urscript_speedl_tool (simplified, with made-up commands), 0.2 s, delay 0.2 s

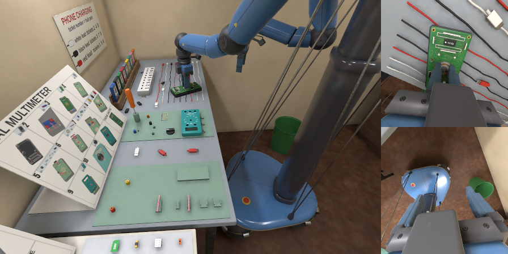R 255 410 975, 0 100 0, 36 0 93, 94. L -44 477 908, 0 100 0, -43 0 90, 17. Base. Camera 509, -3 65 76, 100 4 0

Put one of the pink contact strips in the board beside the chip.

right: speedl(in_tool([0.000, 0.000, 0.000, 0.00, 0.00, 0.00]), a=5)
right: rq_move(1)
left: speedl(in_tool([0.034, -0.052, -0.080, 0.00, 0.00, 0.04]), a=5)
left: rq_move(209)
set_base([0.000, 0.000, 0.00])
